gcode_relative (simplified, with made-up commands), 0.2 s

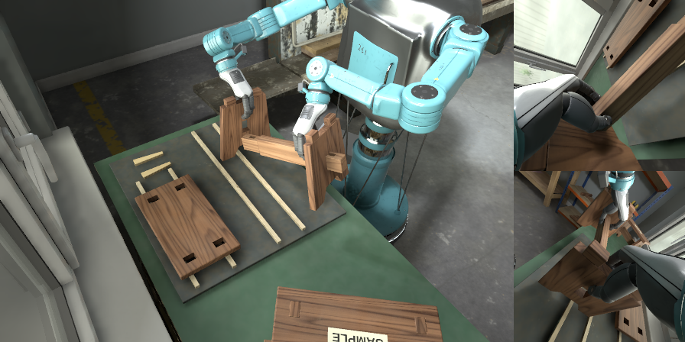R 565 -91 187, 0 8 -100, 2 100 8, 14, tips 15 32 124, 21 61 125, 4 61 125. L 505 171 194, -10 35 -93, -95 -32 -2, 22, tips 16 -29 124, 20 -66 125, 5 -66 125. Base. Camera 1069 787 986, -37 -58 -73, -85 53 0

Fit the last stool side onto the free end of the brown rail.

T1 G91 G1 X-1.2 Y2.2 Z-11.7 A0.1 B-0.1 C1.1 S0.0
T2 G91 G1 X0.0 Y0.0 Z0.0 A0.0 B0.0 C0.0 S7.5
